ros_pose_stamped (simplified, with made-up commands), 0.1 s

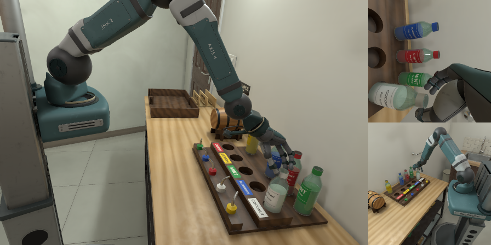R 546 -433 186, -1 -62 -79, 100 -1 0, 41, tips 15 19 124, 24 74 125, 6 75 125. Base. Camera -22 -701 540, 53 75 -39, 83 -55 8
pose: {position: {x: 0.5456, y: -0.4332, z: 0.1856}, orientation: {x: 0.673, y: 0.663, z: -0.233, w: 0.231}}
gripper: {position: 0.0407}
thumb: {thumb_x: 0.0152, thumb_y: 0.0189, thumb_z: 0.1239}
index: {index_x: 0.0240, index_y: 0.0744, index_z: 0.1252}
middle: {middle_x: 0.0062, middle_y: 0.0748, middle_z: 0.1248}
base: {forward: 0.0000, left: 0.0000, turn_left: 0.000}

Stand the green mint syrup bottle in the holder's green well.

pose: {position: {x: 0.5610, y: -0.4294, z: 0.2125}, orientation: {x: 0.667, y: 0.669, z: -0.231, w: 0.233}}
gripper: {position: 0.0406}
thumb: {thumb_x: 0.0150, thumb_y: 0.0186, thumb_z: 0.1239}
index: {index_x: 0.0240, index_y: 0.0742, index_z: 0.1252}
middle: {middle_x: 0.0062, middle_y: 0.0751, middle_z: 0.1249}
base: {forward: 0.0000, left: 0.0000, turn_left: -0.001}
